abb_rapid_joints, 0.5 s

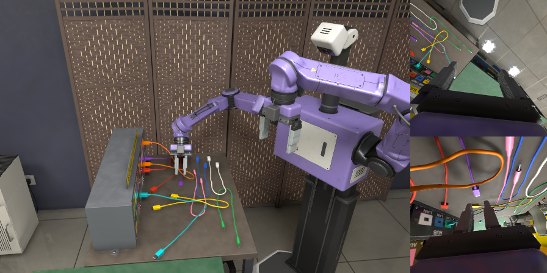R joints 124 100 45 109 -52 -65 -35, 460 -391 61, 36 49 -79, -80 60 1, 26. L joints 151 23 65 88 4 -120 97, 418 75 409, 0 0 -100, 0 100 0, 94. Torso joints 751. Camera 1051 575 821, -53 -71 -46, -81 59 1
T_ROB_R: MoveAbsJ [123.6,100.3,45.5,109.5,-51.9,-64.7,-35.0], vmax, fine, tool0;
T_ROB_R: g_MoveTo 25.7;
T_ROB_L: MoveAbsJ [150.7,23.4,64.7,88.3,4.5,-120.2,96.6], vmax, fine, tool0;
T_ROB_L: g_MoveTo 94.0;
Set_torso [750.9];

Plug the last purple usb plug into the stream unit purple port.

T_ROB_R: MoveAbsJ [122.8,98.8,42.0,108.1,-52.3,-59.3,-39.9], vmax, fine, tool0;
T_ROB_L: MoveAbsJ [150.7,23.3,64.7,88.2,4.5,-120.2,96.6], vmax, fine, tool0;
